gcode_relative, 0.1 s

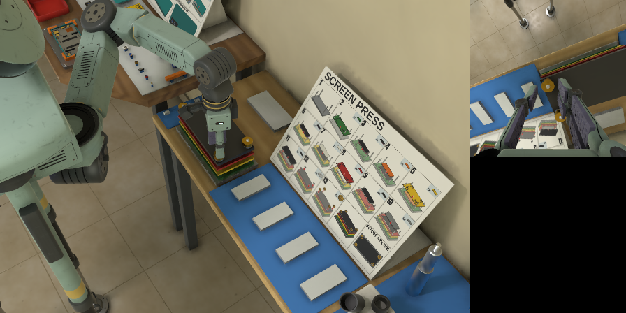R 544 -52 132, 0 0 -100, 36 93 0, 36. Camera 154 -799 1099, 32 55 -77, 86 -51 -1

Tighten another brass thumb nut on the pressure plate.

G91 G1 X2.0 Y0.0 Z2.4 A0.1 B0.0 C12.0 S36.5
